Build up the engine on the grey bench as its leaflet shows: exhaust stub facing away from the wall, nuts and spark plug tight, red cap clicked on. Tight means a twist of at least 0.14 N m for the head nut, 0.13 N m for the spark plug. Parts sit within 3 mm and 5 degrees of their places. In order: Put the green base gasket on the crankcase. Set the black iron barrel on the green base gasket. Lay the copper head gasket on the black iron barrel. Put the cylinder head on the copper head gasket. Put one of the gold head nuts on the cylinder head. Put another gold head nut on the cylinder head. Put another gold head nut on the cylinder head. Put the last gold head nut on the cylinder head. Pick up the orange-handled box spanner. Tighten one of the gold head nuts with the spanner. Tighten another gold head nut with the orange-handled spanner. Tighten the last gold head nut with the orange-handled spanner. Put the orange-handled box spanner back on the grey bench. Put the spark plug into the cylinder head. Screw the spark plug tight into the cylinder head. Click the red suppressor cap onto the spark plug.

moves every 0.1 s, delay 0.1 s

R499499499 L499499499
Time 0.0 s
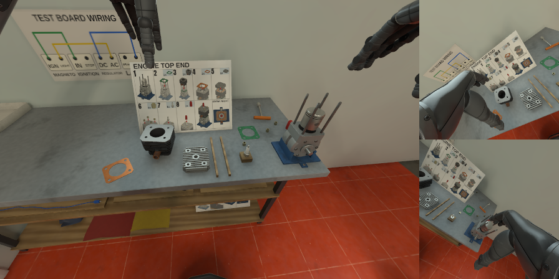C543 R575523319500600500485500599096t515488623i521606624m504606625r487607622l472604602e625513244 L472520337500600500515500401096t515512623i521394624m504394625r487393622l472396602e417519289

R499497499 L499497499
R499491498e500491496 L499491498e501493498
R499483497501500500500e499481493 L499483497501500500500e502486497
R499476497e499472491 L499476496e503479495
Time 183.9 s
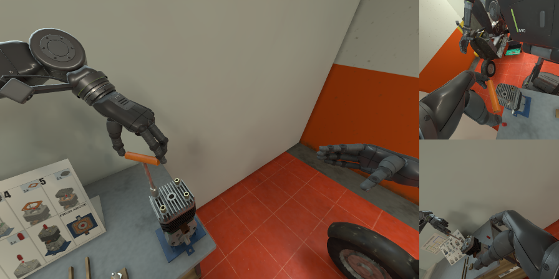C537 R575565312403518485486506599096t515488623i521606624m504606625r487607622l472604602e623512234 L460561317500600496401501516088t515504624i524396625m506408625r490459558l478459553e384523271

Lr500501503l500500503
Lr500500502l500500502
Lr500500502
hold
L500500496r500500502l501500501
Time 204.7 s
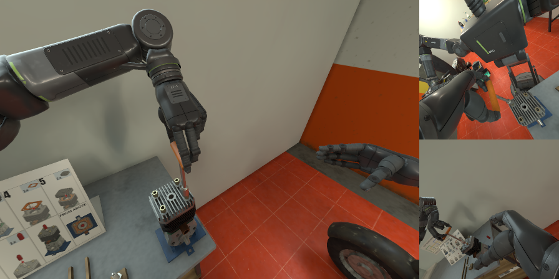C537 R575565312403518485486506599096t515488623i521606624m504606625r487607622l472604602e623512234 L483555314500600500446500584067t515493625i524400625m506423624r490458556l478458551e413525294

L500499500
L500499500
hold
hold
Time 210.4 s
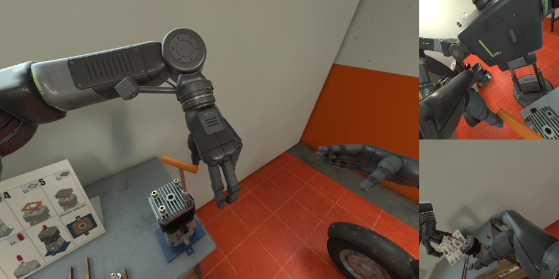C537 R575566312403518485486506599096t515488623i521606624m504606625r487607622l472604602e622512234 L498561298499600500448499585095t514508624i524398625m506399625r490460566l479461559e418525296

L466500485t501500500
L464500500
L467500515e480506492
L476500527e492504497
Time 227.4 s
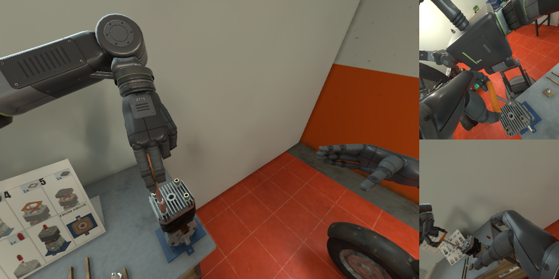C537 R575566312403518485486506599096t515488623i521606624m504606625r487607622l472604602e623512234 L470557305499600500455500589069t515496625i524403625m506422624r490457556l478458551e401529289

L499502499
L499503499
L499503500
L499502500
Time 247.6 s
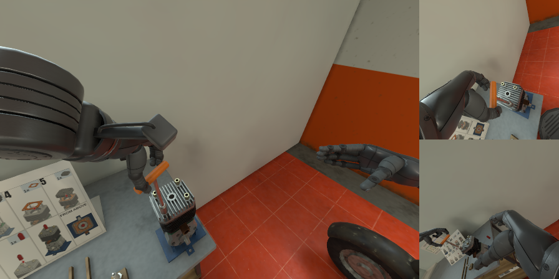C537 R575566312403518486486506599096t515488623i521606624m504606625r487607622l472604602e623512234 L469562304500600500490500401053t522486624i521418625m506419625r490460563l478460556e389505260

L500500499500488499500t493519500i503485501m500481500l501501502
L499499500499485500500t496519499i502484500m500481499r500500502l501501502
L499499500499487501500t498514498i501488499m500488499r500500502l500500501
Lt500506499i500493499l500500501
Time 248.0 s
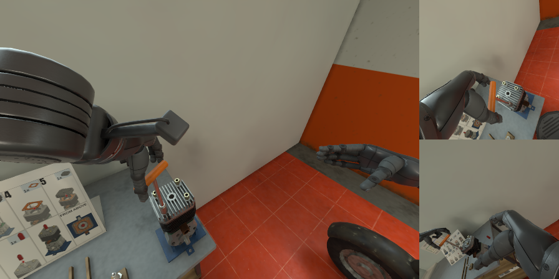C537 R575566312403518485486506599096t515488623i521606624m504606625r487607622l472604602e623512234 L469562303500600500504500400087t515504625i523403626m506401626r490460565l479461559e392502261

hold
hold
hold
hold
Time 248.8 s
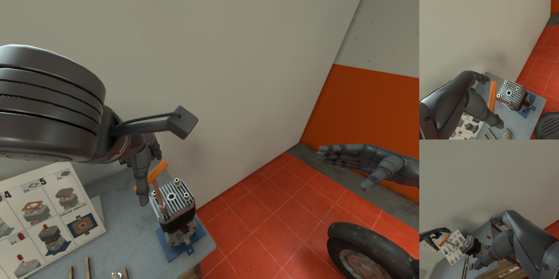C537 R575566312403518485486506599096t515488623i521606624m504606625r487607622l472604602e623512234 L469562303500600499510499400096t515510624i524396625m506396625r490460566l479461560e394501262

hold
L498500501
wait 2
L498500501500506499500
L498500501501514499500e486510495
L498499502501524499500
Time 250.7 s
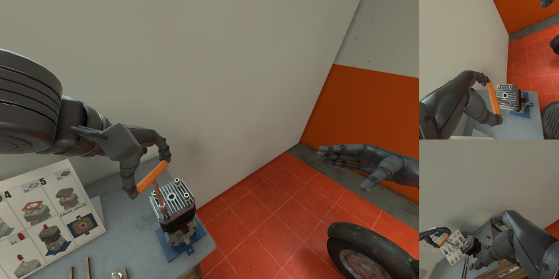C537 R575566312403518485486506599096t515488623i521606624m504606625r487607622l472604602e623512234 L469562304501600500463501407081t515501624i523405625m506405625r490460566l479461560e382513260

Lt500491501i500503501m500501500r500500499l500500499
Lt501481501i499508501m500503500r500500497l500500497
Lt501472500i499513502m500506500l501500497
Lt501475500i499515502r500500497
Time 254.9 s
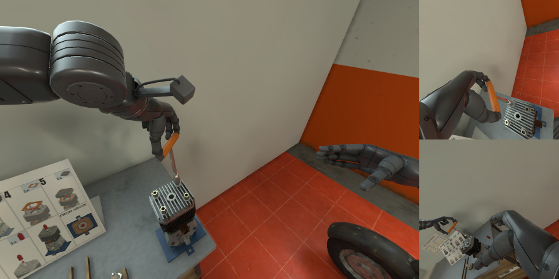C537 R575566312403518485486506599096t515488623i521606624m504606625r487607622l472604602e623512234 L473559324500600501484501401068t515495625i524402625m506422624r490457556l478459551e395506270

hold
hold
hold
L498499499
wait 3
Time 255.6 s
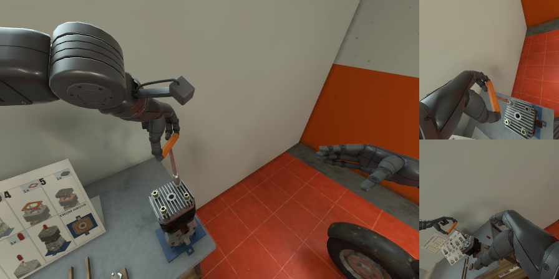C537 R575566312403518485486506599096t515488623i521606624m504606625r487607622l472604602e623512234 L473559324500600501484501401068t515495625i524402625m506422624r490457556l478459551e395507270

L499502500t503476498
L499506500
L499506500499500500500
hold
hold
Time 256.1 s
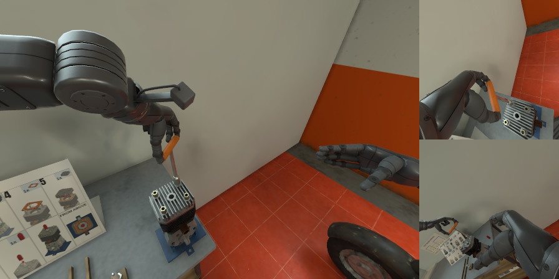C537 R575566312403518485486506599096t515488623i521606624m504606625r487607622l472604602e623512234 L473561324500600500484500401068t515495625i524402625m506422624r490457556l478459551e394507270

hold
Lt501488500i499513501
Lt499500500i500501500
Lt500501500i500499500m500499500
Lt500501500i500498500m500498500
Lt501501500i500498500m500497500
Lt500502500i500498500m500496500
Lt500508500i500494500m500487501r500502504l500500502
Lt500511500m500480501l500501503
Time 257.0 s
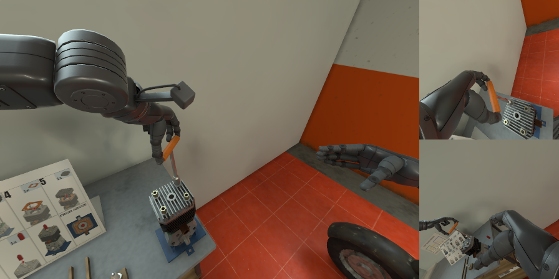C537 R575566312403518485486506599096t515488623i521606624m504606625r487607622l472604602e623512234 L473561324500600500484500401076t515498625i524398624m506418624r490457556l478459551e395507270

Lr500502507l501502506
Li499502501m500491500r500500504
Li499503501m500497500r500500504l500500503
Li500504501l500500502
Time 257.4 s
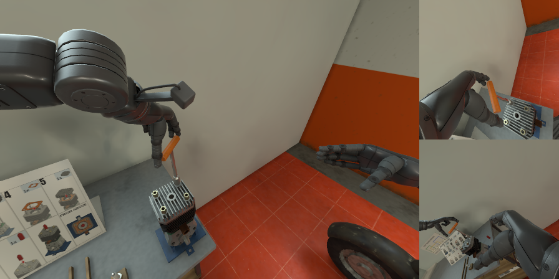C537 R575566312403518485486506599096t515488623i521606624m504606625r487607622l472604602e623512234 L473561324500600500484500401096t515508624i524393624m506400625r490459562l479461557e395507270

Li500503501r500500502l500500502
hold
L502500501r500501501
L509501502i500501500r500501501
L516501506
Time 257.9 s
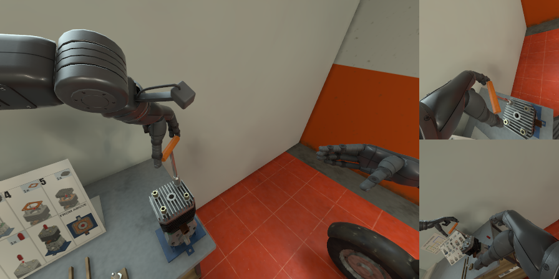C537 R575566312403518485486506599096t515488623i521606624m504606625r487607622l472604602e623512234 L473561324500600500484500401095t515508624i524398625m506399626r490459565l478460559e395507271

L519500510
L515499512
L508500512
L497500509
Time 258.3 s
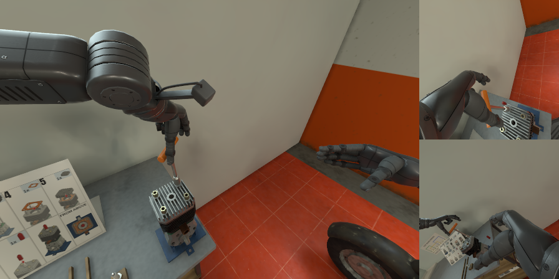C537 R575566312403518485486506599096t515488623i521606624m504606625r487607622l472604602e623512234 L480561328500600500484500401095t515508624i524398625m506399626r490460566l478460559e402506276

L487500503
L477499503e484503490
L469499508
L470499518
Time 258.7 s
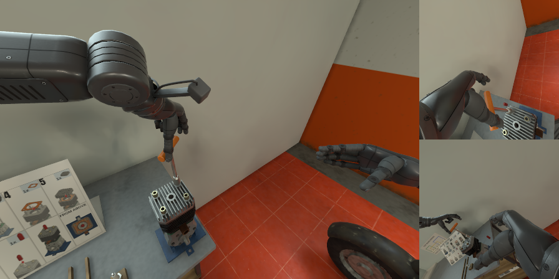C537 R575566312403518485486506599096t515488623i521606624m504606625r487607622l472604602e623512234 L477561330500600500484500401095t516508624i524398625m506399626r490460566l478460559e399507274

L477500528t499500500
L491501535
L506501536
L521500529t499498501e526498520
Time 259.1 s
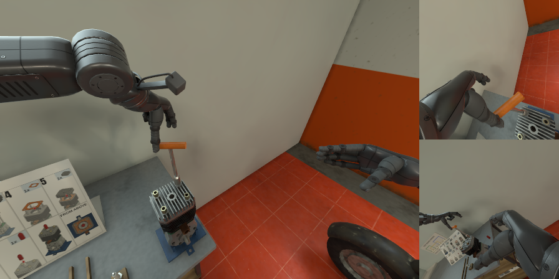C537 R575566312403518486486506599096t515488623i521606624m504606625r487607622l472604602e623512234 L468561339500600500484500401096t516509624i524398625m506399626r490460566l478460559e395511275

L531499517e530494518
L534500502e528492513
L533499486e522491507
L523499474e512489498
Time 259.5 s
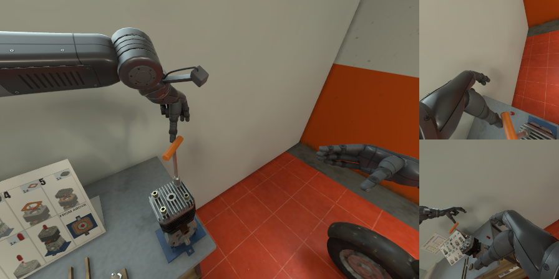C537 R575566312403518485486506599096t515488623i521606624m504606625r487607622l472604602e623512234 L479561346500600499484500401095t514508624i524398625m506399626r490460566l478460559e406510282

L510499465
L495499464
L481499467t501501500
L470499479
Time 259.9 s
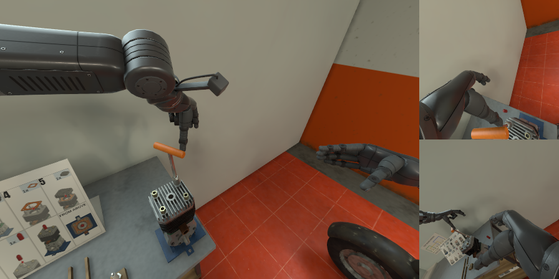C537 R575565312403518485486506599096t515488623i521606624m504606625r487607622l472604602e622512234 L484561334500600501484501401093t515506625i524398625m506399626r490460566l478460559e404506278

L463500493t500502499
L463500509e476509488
L470501523e486509496
L483500533t499501500e499507506
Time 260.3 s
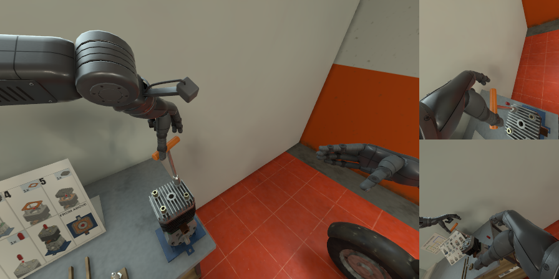C537 R575565312403518486486506599096t515488623i521606624m504606625r487607622l472604602e623512234 L472561331500600501484501401094t516508624i524398625m506399626r490460566l478460559e396509273

L498501537
L506500530
L505500517
hold
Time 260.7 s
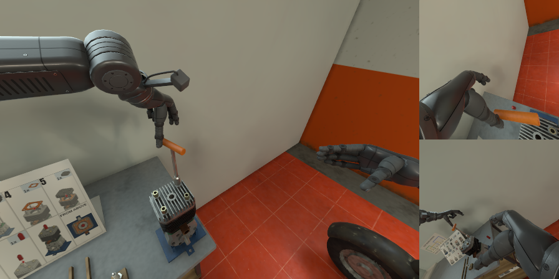C537 R575566312403518486486506599096t515488623i521606624m504606625r487607622l472604602e623512234 L470562343500600499484499401096t515510624i524398625m506399626r490460566l478460559e398512277

Lt500499500
L498499498
hold
hold
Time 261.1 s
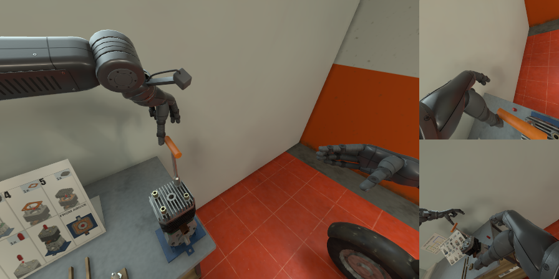C537 R575566312403518485486506599096t515488623i521606624m504606625r487607622l472604602e623512234 L470562345500600500484500401095t515508624i524398625m506399626r490460566l478460559e398512278

hold
L500499500
hold
hold
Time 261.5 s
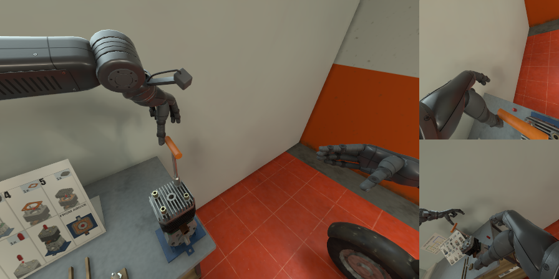C537 R575566312403518485486506599096t515488623i521606624m504606625r487607622l472604602e623512234 L470561345500600500484500401095t515508624i524398625m506399626r490460566l478460559e398512278

hold
hold
L513500505
L527500509
L536500502
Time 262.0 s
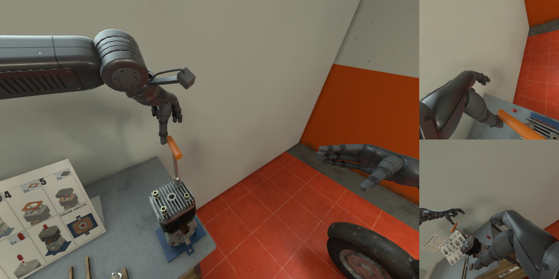C537 R575566312403518485486506599096t515488623i521606624m504606625r487607622l472604602e623512234 L476561346500600500484500401095t514509624i524398625m506399626r490460566l478460559e403511281

L534500490e524490507
L524499475t501499501e513487498
L512499466e502488491
L494498464e488491486
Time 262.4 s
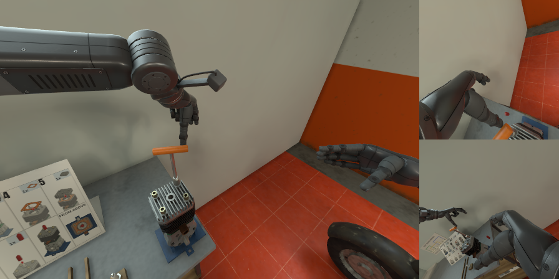C537 R575566312403517485486506599096t515488623i521606624m504606625r487607622l472604602e622512233 L485562340500600500484500401095t514508624i524398625m506399626r490460566l478460559e408508282

L481499467t501500500e479496482
L470499478e472501481
L464501491e471507483
L465500509t500502500
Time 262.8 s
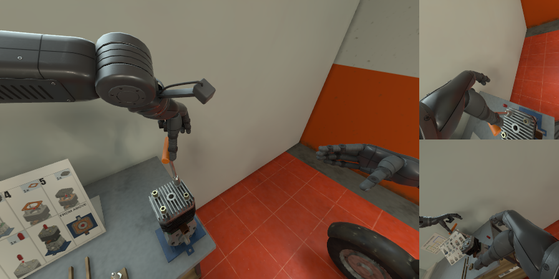C537 R575566312403518486486506599096t515488623i521606624m504606625r487607622l472604602e623512234 L476562330500600501484501401094t516507625i524398625m506399626r490460566l478460559e399507274

L470500522
L482500532t499501500
L496501536
L512501534
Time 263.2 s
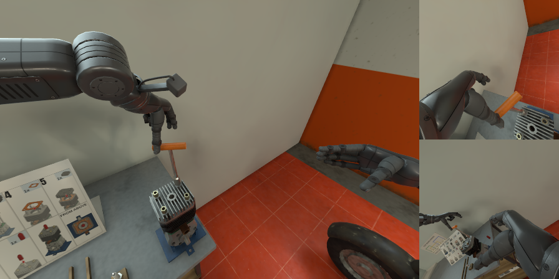C537 R575566312403518486486506599096t515488623i521606624m504606625r487607622l472604602e623512234 L469562338501600500484500401096t516509624i524398625m506399626r490460566l478460559e395511274

L524500527t499499500e528498520
L532499512e530493516
L534499497e527491511
L530499481t500499500e519490504
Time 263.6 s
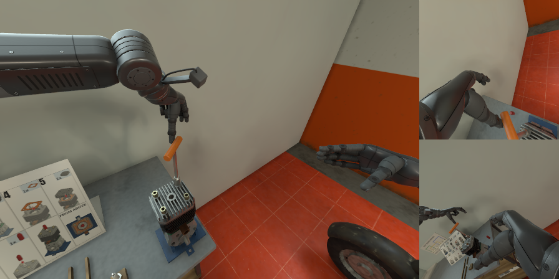C537 R575566312403518485486506599096t515488623i521606624m504606625r487607622l472604602e623512234 L478562347500600499484499401095t514509624i524398625m506399626r490460566l478460559e404511281

L520500470e509489497
L505499464e496490489
L491498464e485492484
L476499472t501501500e475499482
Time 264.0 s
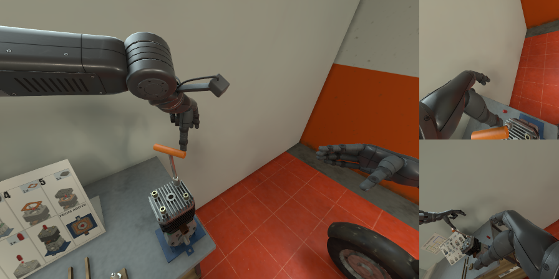C537 R575566312403518485486506599096t515488623i521606624m504606625r487607622l472604602e622512234 L485562336500600500484500401094t514507624i524398625m506399626r490460566l478460559e408507281

L467499482e470504481
L463500499e472509485
L465500513t500501500e478511490
L475500527e490510500
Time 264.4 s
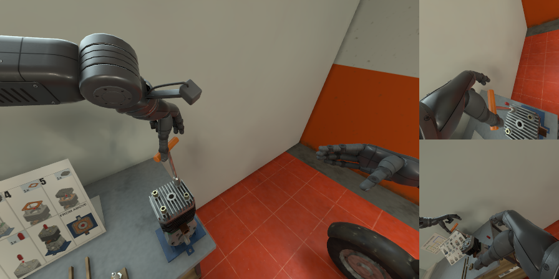C537 R575565312403518486486506599096t515488623i521606624m504606625r487607622l472604602e623512234 L473562331500600501484501401095t516508624i524398625m506399626r490460566l478460559e397508274

L486501534
L498501531t499499500
L504500524
L504499513t499499500
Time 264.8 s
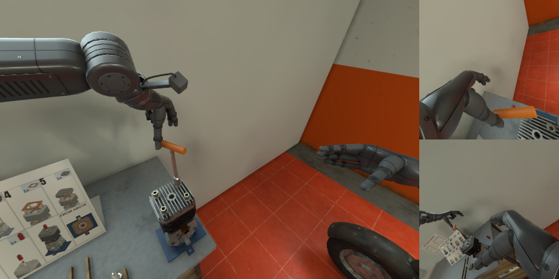C537 R575566312403518486486506599096t515488623i521606624m504606625r487607622l472604602e623512234 L469562342500600500484500401096t515509624i524398625m506399626r490460566l478460559e396511276

L501499504
hold
Lt500499500
hold
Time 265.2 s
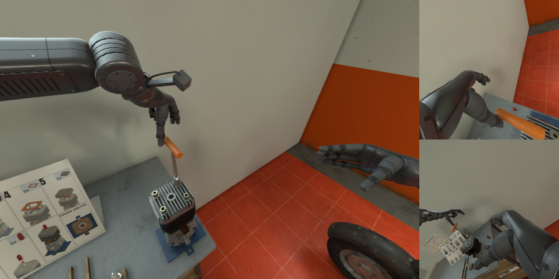C537 R575566312403518485486506599096t515488623i521606624m504606625r487607622l472604602e623512234 L470562344500600500484500401095t515508624i524398625m506399626r490460566l478460559e398512278

hold
hold
hold
hold
hold
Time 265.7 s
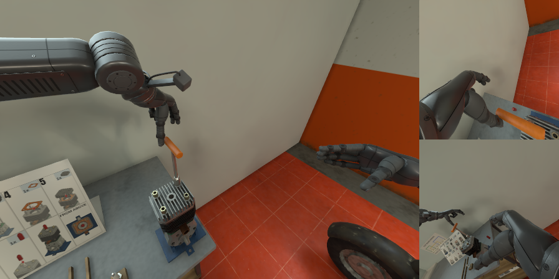C537 R575566312403518485486506599096t515488623i521606624m504606625r487607622l472604602e623512234 L470562344500600500484500401095t515508624i524398625m506399626r490460566l478460559e398512278

hold
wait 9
L499494500t500492501i500506500m500505500
L499488500t500487501i500512500m500511500
L499484500t500490501i500512500m500511500
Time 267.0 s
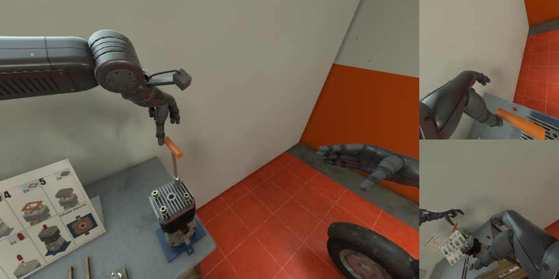C537 R575566312403518485486506599096t515488623i521606624m504606625r487607622l472604602e623512234 L470560344500600500484500401082t514502625i524405626m506404626r490460566l478460559e398511277

L499485499500499500500t501503500i500511500m500511500
L500490496500491500500t500498500i500501500m500502500
L501495492500482500500t501482499i500506500m500506499r500500498l500500499e514483496
L503499487500469500500t500497500i500504500m500504500r500500501l500501500e525476497
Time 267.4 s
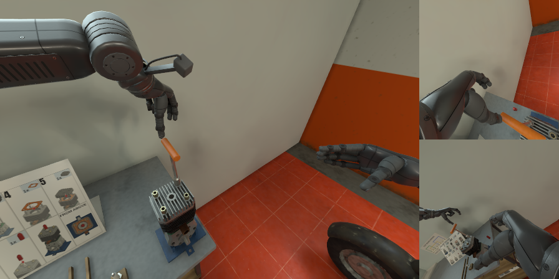C537 R575566312403518485486506599096t515488623i521606624m504606625r487607622l472604602e623512234 L470556343500600500491500400071t515499625i524413626m506412626r490460566l478460559e399509277

L504499484500460500500t500499499m500505500e534472498
L505499481500455500500t500501500i500501500m500501500e542473501
L504499481500454500500t501479498i499508500m500508499r500500498l501500499e545476502
L504500481499453500500t500499500i500501500m500501500r499500500l501500500e546482503
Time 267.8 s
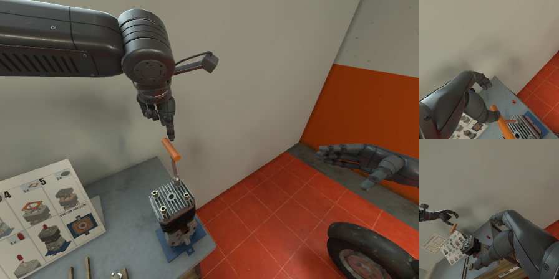C537 R575566312403518485486506599096t515488623i521606624m504606625r487607622l472604602e623512234 L472556337501600500543500410059t515491625i524418626m506417625r490460566l478461559e411500276

L504500482499454500500t500497500i500501500m500502500e546487504
L504500482499453500500t499507500i501496500m500497501r500500501l500500501e545491505
L504499482499455500500t500503500m500498500
L503500485499462500500
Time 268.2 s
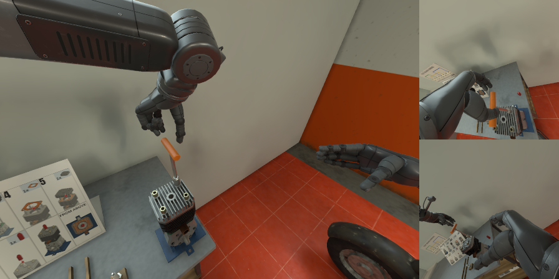C537 R575566312403518485486506599096t515488623i521606624m504606625r487607622l472604602e623512234 L474556330501600501588500452053t515487625i524419626m506419625r490460566l479461559e427494277

L502500488499472500500
L500500494499484500500
hold
hold
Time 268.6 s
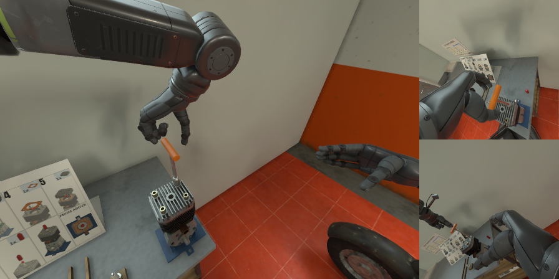C537 R575566312403518485486506599096t515488623i521606624m504606625r487607622l472604602e622512234 L475556326501600500599499484056t515489625i524418626m506418625r490460566l479461559e436494278

hold
hold
hold
L498505496500503501500
L496510493500506501500
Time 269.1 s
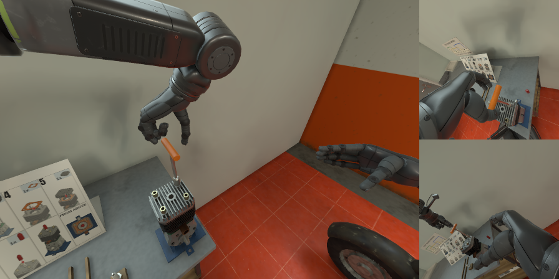C537 R575566312403518485486506599096t515488623i521606624m504606625r487607622l472604602e623512234 L475557326500600500599500483056t515489625i524418626m506418625r490460566l479461559e436494279

L496514494
L497514498500505500500
L498510500500517500500
L498504500500532500500e479497493
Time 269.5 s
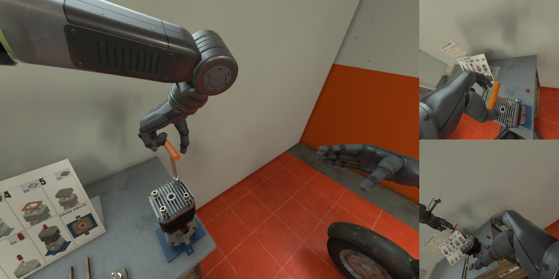C537 R575566312403518485486506599096t515488623i521606624m504606625r487607622l472604602e623512234 L474562324499600500596501471056t515489625i524418626m506418625r490460566l479461559e433494279

L497500500500541500500e470497489
L497499500500543500500
L497499501500544500500
L498499501500541500500
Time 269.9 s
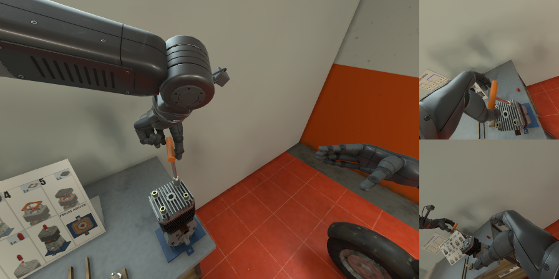C537 R575566312403518485486506599096t515488623i521606624m504606625r487607622l472604602e623512234 L474562324499600500565501424056t516489625i524418626m506418625r490460566l479461559e419495275

L499500501500528500500
hold
Lt497499499
hold
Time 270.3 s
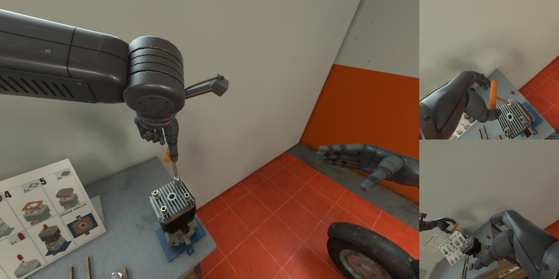C537 R575566312403518486486506599096t515488623i521606624m504606625r487607622l472604602e623512234 L474562324499600500545501411057t517489625i523417626m506418625r490460566l479461559e413497274

L499499500t497499499i500501499
hold
L497499500t499500500
L496499500
